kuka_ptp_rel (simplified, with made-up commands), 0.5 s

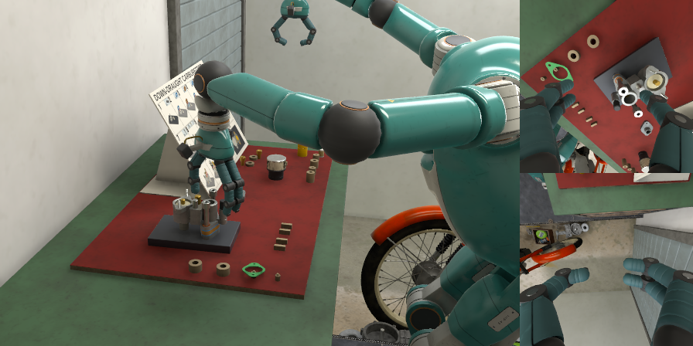R joints 112 85 -60 57 90 -113 -2, 540 -526 297, 1 0 -100, 100 1 1, 42, tips 0 -30 129, 12 29 130, -12 29 130. L joints 98 71 -62 86 -88 93 3, 578 295 137, 2 -2 -100, 82 -58 3, 94, tips 0 58 146, 12 -54 147, -12 -53 147. Torso joints 393. Base. Camera 303 1259 610, 17 -91 -39, -98 -19 2

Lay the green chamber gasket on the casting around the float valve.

R: GRIP(42.0)
L: PTP_REL {A1 -5.64, A2 8.20, A3 1.10, A4 11.06, A5 -0.31, A6 -5.00, A7 26.98}
L: GRIP(60.6)
L: SET_thumb({thumb_x 0.0, thumb_y -12.2, thumb_z -2.1})
L: SET_index({index_x 0.0, index_y 18.4, index_z -15.3})
L: SET_middle({middle_x 0.0, middle_y 18.6, middle_z -16.6})
